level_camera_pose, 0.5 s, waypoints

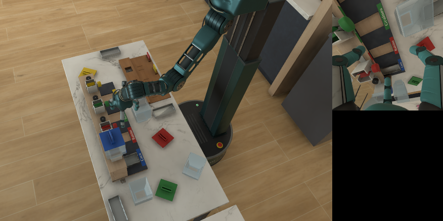R -134 1145 732, -2 100 0, 87 2 -49, 114, tips 0 -66 153, 57 33 153, -56 33 153. Base. Camera 1347, 5 83 55, 100 -6 0
R466786433498600500587502451114t500500500i500500500m500500500 B500500500

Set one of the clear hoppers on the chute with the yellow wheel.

R485797459500600500599500488122t500497500i503502500m497502500
